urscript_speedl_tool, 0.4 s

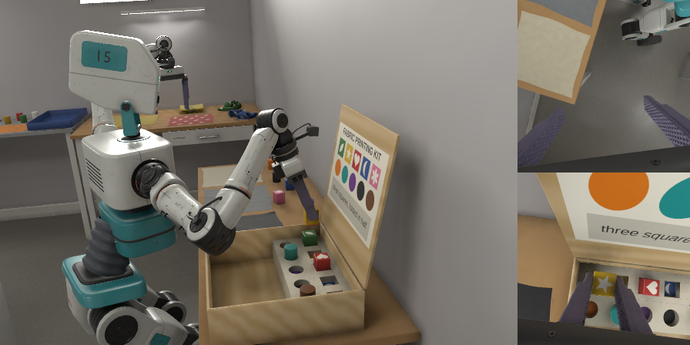R 108 479 1050, 34 94 3, 11 -1 -99, 33. L -380 334 1821, 0 100 -1, -82 -1 -57, 128. Base. Camera 642, -2 33 94, 100 5 0

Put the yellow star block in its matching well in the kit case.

speedl(in_tool([-0.030, 0.092, 0.089, 0.01, 0.00, -0.02]), a=5) # right
rq_move(200) # right
speedl(in_tool([0.000, 0.000, 0.000, 0.00, 0.00, 0.00]), a=5) # left
rq_move(0) # left
set_base([0.000, 0.000, 0.000])
